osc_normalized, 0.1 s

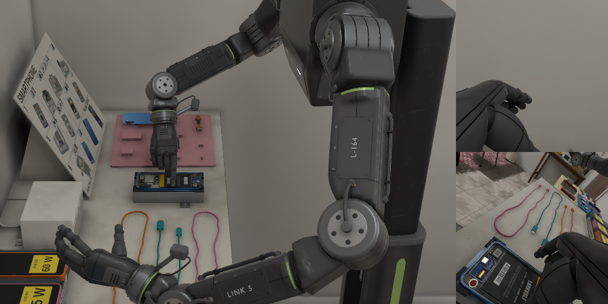R 338 -237 60, -10 1 -99, 10 99 0, 56, tips 13 -7 104, 13 88 104, 5 36 62, -9 34 56, -18 32 50. L 511 270 249, 30 -94 17, -91 -34 -23, 81, tips 13 10 103, 18 -89 104, 3 -89 105, -11 -90 102, -24 -88 86. Base. Camera 450 1328 971, -13 -87 -48, -99 14 3

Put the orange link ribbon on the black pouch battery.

[-0.002, -0.011, 0.005, 0.000, 0.001, -0.014, -0.51, 0.000, 0.000, 0.000, 0.000, 0.000, 0.000, 0.000, 0.000, 0.000, 0.000, 0.000, 0.000, 0.000, 0.000, 0.000, 0.000, 0.000, 0.000, 0.000, 0.000, 0.000, -1.00, 0.000, 0.000, 0.000, 0.000, 0.000, 0.000, 0.000, 0.000, 0.000, 0.000, 0.000, 0.000, 0.000, 0.000, 0.000, 0.000, 0.000, 0.000]
